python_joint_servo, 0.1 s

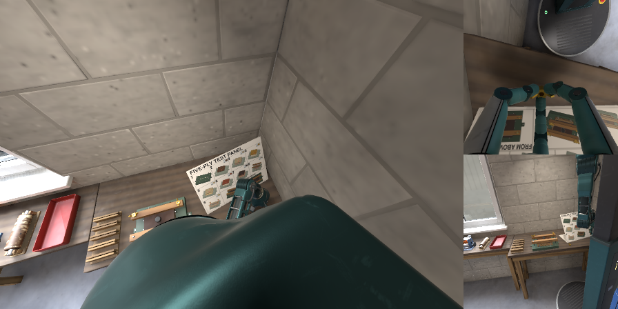R joints 60 -2 99 -37 -84 -110, 179 -295 72, 1 3 -100, 65 76 2, 12, tips 0 -12 150, 13 7 151, -13 8 151. Torso joints 768. Base. Camera 83 -46 900, 41 -37 -83, -66 -75 0
arm.servo_j([1.045, -0.037, 1.721, -0.640, -1.466, -1.912])
arm.gripper.move(0.012)
arm.move_thumb(0.000, -0.012, 0.150)
arm.move_index(0.013, 0.007, 0.151)
arm.move_middle(-0.013, 0.008, 0.151)
torso.move(0.768)
base.move(0.000, 0.000, 0.000)

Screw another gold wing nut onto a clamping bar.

arm.servo_j([0.895, -0.144, 1.872, -0.587, -1.431, -2.075])
arm.move_thumb(0.000, 0.008, 0.139)
arm.move_index(-0.015, -0.009, 0.130)
arm.move_middle(0.016, -0.009, 0.129)
